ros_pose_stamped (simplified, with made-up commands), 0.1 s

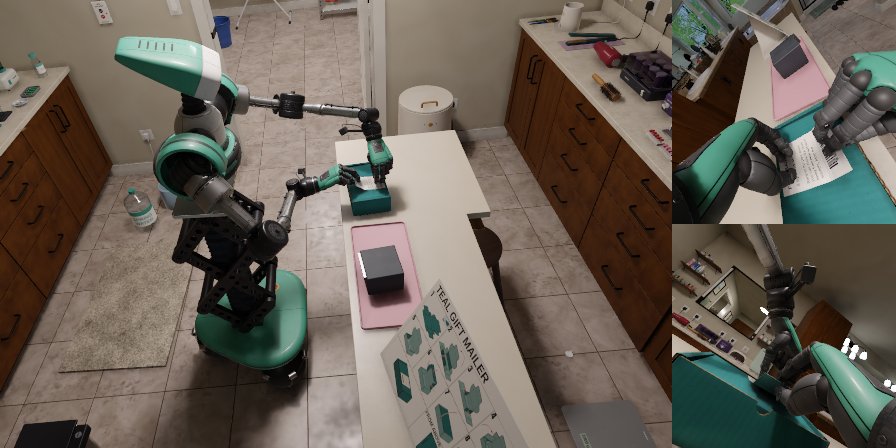R 503 5 972, 87 6 -50, 49 3 87, 0, tips 15 41 123, 23 50 125, 7 51 125, -10 42 56, -22 42 51. L 578 11 968, 0 0 -100, -24 97 0, 15, tips 15 -32 125, 23 -62 126, 6 -62 125, -10 -40 66, -21 -39 60. Base. Camera 449 -1315 2007, -2 73 -68, 100 -5 -8
right_pose: {position: {x: 0.5035, y: 0.0050, z: 0.9722}, orientation: {x: 0.590, y: 0.632, z: 0.368, w: 0.342}}
right_gripper: {position: 0.0000}
right_thumb: {thumb_x: 0.0151, thumb_y: 0.0408, thumb_z: 0.1231}
right_index: {index_x: 0.0232, index_y: 0.0504, index_z: 0.1252}
right_middle: {middle_x: 0.0066, middle_y: 0.0510, middle_z: 0.1248}
right_ring: {ring_x: -0.0104, ring_y: 0.0422, ring_z: 0.0560}
right_little: {little_x: -0.0220, little_y: 0.0418, little_z: 0.0507}
left_pose: {position: {x: 0.5776, y: 0.0108, z: 0.9677}, orientation: {x: -0.123, y: 0.992, z: 0.001, w: 0.000}}
left_gripper: {position: 0.0150}
left_thumb: {thumb_x: 0.0153, thumb_y: -0.0320, thumb_z: 0.1248}
left_index: {index_x: 0.0233, index_y: -0.0622, index_z: 0.1256}
left_middle: {middle_x: 0.0062, middle_y: -0.0617, middle_z: 0.1254}
left_ring: {ring_x: -0.0101, ring_y: -0.0405, ring_z: 0.0658}
left_little: {little_x: -0.0215, little_y: -0.0392, little_z: 0.0596}
base: {forward: 0.0000, left: 0.0000, turn_left: 0.000}

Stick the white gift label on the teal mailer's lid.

right_pose: {position: {x: 0.5034, y: 0.0050, z: 0.9722}, orientation: {x: 0.590, y: 0.632, z: 0.368, w: 0.342}}
right_thumb: {thumb_x: 0.0173, thumb_y: 0.0587, thumb_z: 0.1154}
right_index: {index_x: 0.0207, index_y: 0.0390, index_z: 0.1204}
right_middle: {middle_x: 0.0054, middle_y: 0.0419, middle_z: 0.1198}
right_ring: {ring_x: -0.0106, ring_y: 0.0424, ring_z: 0.0559}
right_little: {little_x: -0.0212, little_y: 0.0410, little_z: 0.0511}
left_pose: {position: {x: 0.5778, y: 0.0108, z: 0.9624}, orientation: {x: -0.123, y: 0.992, z: 0.001, w: 0.000}}
left_gripper: {position: 0.0148}
left_thumb: {thumb_x: 0.0154, thumb_y: -0.0321, thumb_z: 0.1248}
left_ring: {ring_x: -0.0103, ring_y: -0.0402, ring_z: 0.0657}
left_little: {little_x: -0.0212, little_y: -0.0393, little_z: 0.0598}
base: {forward: 0.0000, left: 0.0001, turn_left: 0.000}
